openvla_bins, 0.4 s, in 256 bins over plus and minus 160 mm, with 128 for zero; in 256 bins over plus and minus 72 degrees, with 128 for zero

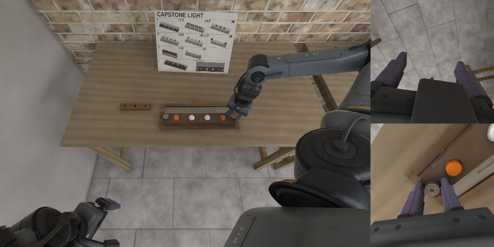R 233 -35 770, 0 45 89, -83 -49 25, 34. L -216 262 412, 0 45 89, 45 -80 40, 94. Base. Head -52 63. Camera 1564, 0 -45 -89

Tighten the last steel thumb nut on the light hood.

128 128 128 128 136 145 0 128 128 128 128 128 128 255 128 128 128 128 128
